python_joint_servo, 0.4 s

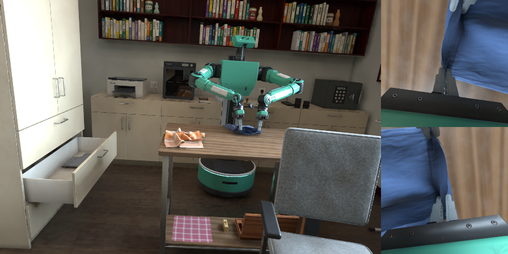R joints 81 22 -98 78 71 -61 -29, 725 -59 480, 31 13 -94, 95 -1 31, 7. L joints 82 23 -99 78 72 -60 -30, 726 67 483, 31 -14 -94, -95 0 -32, 3. Torso joints 610. Base. Camera 2368 -402 909, -97 0 -26, -1 100 6
right.servo_j([1.414, 0.375, -1.718, 1.353, 1.246, -1.060, -0.504])
right.gripper.move(0.007)
left.servo_j([1.423, 0.397, -1.726, 1.366, 1.259, -1.042, -0.518])
left.gripper.move(0.003)
torso.move(0.610)
base.move(0.000, 0.000, 0.000)

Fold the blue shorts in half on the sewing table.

right.servo_j([1.414, 0.376, -1.719, 1.355, 1.242, -1.059, -0.500])
right.gripper.move(0.005)
left.servo_j([1.423, 0.400, -1.726, 1.368, 1.257, -1.041, -0.516])
left.gripper.move(0.005)
